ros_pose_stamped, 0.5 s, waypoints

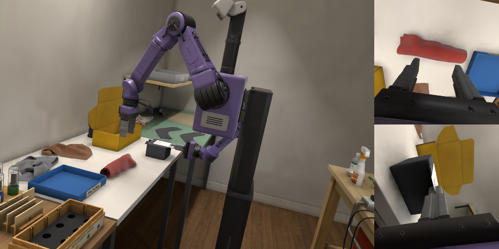R 285 -214 75, 100 0 0, 0 0 100, 0. L 426 110 189, 0 0 -100, 3 100 0, 65. Base. Camera -79 1309 554, 19 -96 -22, -96 -23 17
right_pose: {position: {x: 0.2846, y: -0.2137, z: 0.0754}, orientation: {x: 0.499, y: 0.499, z: 0.503, w: 0.500}}
right_gripper: {position: 0.0003}
left_pose: {position: {x: 0.4262, y: 0.1099, z: 0.1892}, orientation: {x: 0.013, y: 1.000, z: 0.000, w: 0.000}}
left_gripper: {position: 0.0649}
base: {forward: 0.0000, left: 0.0000, turn_left: 0.000}

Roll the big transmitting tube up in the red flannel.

right_pose: {position: {x: 0.2857, y: -0.2138, z: 0.0846}, orientation: {x: 0.523, y: 0.521, z: 0.479, w: 0.475}}
right_gripper: {position: 0.0025}
left_pose: {position: {x: 0.4264, y: 0.1100, z: 0.1892}, orientation: {x: 0.013, y: 1.000, z: 0.000, w: 0.000}}
